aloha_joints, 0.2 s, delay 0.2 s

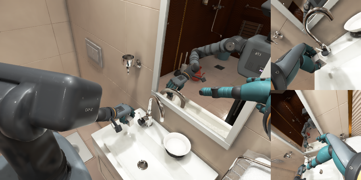R joints 114 57 -42 104 -83 90 -79, 385 -136 1438, 25 85 -46, 95 -32 -7, 96, tips 15 -12 123, 21 106 124, 4 106 125, -13 107 122, -28 104 102. L joints -2 58 -14 124 10 -55 50, 461 286 945, 36 10 -93, -93 -3 -37, 27, tips 16 -24 125, 21 -66 125, 4 -66 125, -12 -66 122, -28 -62 109. Torso joints 783. Camera 74 -224 1627, 51 61 -60, 78 -63 3
[-0.038, 1.021, -0.242, 2.166, 0.177, -0.952, 0.872, 0.28, 0.016, -0.024, 0.125, 0.021, -0.066, 0.125, 0.004, -0.066, 0.125, -0.012, -0.066, 0.122, -0.028, -0.062, 0.109, 1.997, 0.992, -0.738, 1.812, -1.450, 1.568, -1.374, 1.00, 0.015, -0.012, 0.123, 0.021, 0.106, 0.124, 0.004, 0.106, 0.125, -0.013, 0.107, 0.122, -0.028, 0.104, 0.102, 0.783]

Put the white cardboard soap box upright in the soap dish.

[0.147, 0.790, -0.451, 2.353, 0.032, -1.299, 0.804, 0.12, 0.016, -0.039, 0.121, 0.020, -0.058, 0.123, 0.005, -0.062, 0.124, -0.012, -0.065, 0.121, -0.028, -0.063, 0.110, 1.997, 0.991, -0.739, 1.812, -1.451, 1.568, -1.374, 1.00, 0.015, -0.012, 0.123, 0.021, 0.106, 0.124, 0.004, 0.106, 0.125, -0.013, 0.107, 0.122, -0.028, 0.104, 0.102, 0.783]
